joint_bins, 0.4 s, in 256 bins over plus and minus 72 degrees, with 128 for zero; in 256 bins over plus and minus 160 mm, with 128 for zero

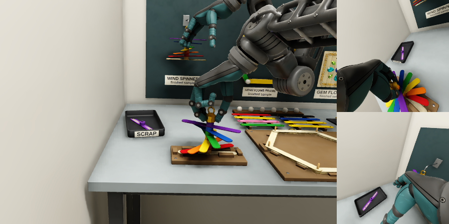R joints 11 -8 -19 136 -31 -110 53, 465 -158 268, 29 26 -92, 67 -74 0, 96, tips 15 -12 123, 21 106 124, 4 106 125, -13 107 122. L joints 67 47 -93 122 33 -62 62, 452 75 111, 0 1 -100, -90 43 1, 17, tips 16 -30 124, 24 -63 125, 6 -62 125, -10 -40 63. Torso joints 391. Camera 571 639 300, -3 -95 -31, -100 2 3

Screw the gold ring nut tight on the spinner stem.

128 128 128 128 128 128 128 255 128 128 128 128 128 128 128 128 128 128 128 128 147 130 112 115 187 163 41 7 128 132 130 128 126 129 128 127 129 128 128 126 128
